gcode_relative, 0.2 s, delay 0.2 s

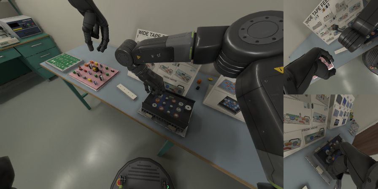R 466 -24 96, 0 0 -100, -15 -99 0, 31, tips 15 23 124, 24 70 125, 6 70 125, -10 40 66, -22 40 59. L 485 198 302, -36 23 -91, -82 40 42, 23, tips 15 -28 124, 23 -66 125, 7 -66 126, -10 -41 66, -21 -40 59. Base. Head 4 42. Camera 149 7 454, 64 5 -77, 7 -100 -1

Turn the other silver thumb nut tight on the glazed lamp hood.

T1 G91 G1 X-0.8 Y-0.9 Z0.0 A-0.1 B-0.1 C22.1 S31.4
T2 G91 G1 X-0.4 Y0.1 Z0.1 A0.0 B0.0 C0.0 S23.1
